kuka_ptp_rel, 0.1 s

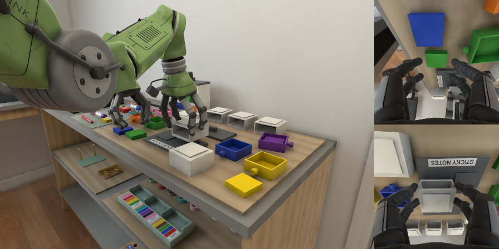R joints -25 -22 63 70 39 -125 -23, 466 -40 75, 19 0 -98, 0 100 0, 72, tips 18 -44 147, 18 44 147, -18 43 147, -18 -44 147. L joints 8 -25 56 76 149 144 -64, 414 140 57, -5 -42 -91, 99 -12 0, 57, tips 18 37 147, 18 -37 147, -18 -36 146, -18 36 146. Torso joints 705. Base. Camera 56 -479 275, 66 69 -32, 72 -70 -2

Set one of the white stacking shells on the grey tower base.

R: PTP_REL {A1 -0.35, A2 -1.32, A3 0.15, A4 1.00, A5 -0.20, A6 0.22, A7 0.21}
R: GRIP(56.6)
L: GRIP(58.0)
